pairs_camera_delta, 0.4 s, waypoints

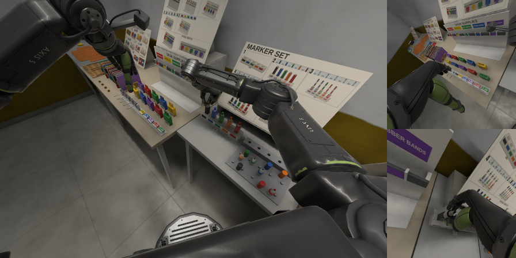R 76 -138 669, 0 65 76, 87 -37 32, 20, tips 14 29 124, 24 64 125, 6 64 125, -10 43 56, -22 42 51. L -211 -170 443, 0 66 75, 21 74 -64, 96, tips 15 12 123, 21 -106 124, 4 -106 125, -13 -107 122, -28 -104 102. Base. Camera 524, 0 -66 -76

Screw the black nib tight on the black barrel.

R: position x=+2 y=+1 z=+0 rotation rx=-0.3 ry=-33.0 rz=-38.1 grip=+8 thumb thumb_x=+0 thumb_y=-3 thumb_z=+0 index index_x=+0 index_y=+4 index_z=+0 middle middle_x=+0 middle_y=+4 middle_z=+0 ring ring_x=+0 ring_y=-4 ring_z=+7 little little_x=+1 little_y=-3 little_z=+6 | L: position x=+1 y=+0 z=+0 rotation rx=+0.0 ry=-0.1 rz=+0.0 | base forward=+0 left=+0 turn_left=+0.0
